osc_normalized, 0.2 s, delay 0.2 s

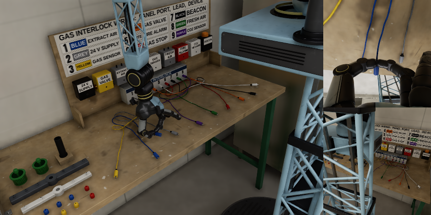R 469 261 57, -8 -7 -99, 5 -100 6, 0, tips 0 -13 158, 30 122 159, 0 9 160, -30 126 155. Base. Camera -261 834 757, 65 -55 -53, -69 -72 -9

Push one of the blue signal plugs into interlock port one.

[0.090, -0.063, 0.107, 0.020, -0.002, 0.401, 1.00, 0.000, 0.000, 0.000, 0.000, 0.000, 0.000, 0.000, 0.000, 0.000, 0.000, 0.000, 0.000, 0.000, 0.000, 0.000]
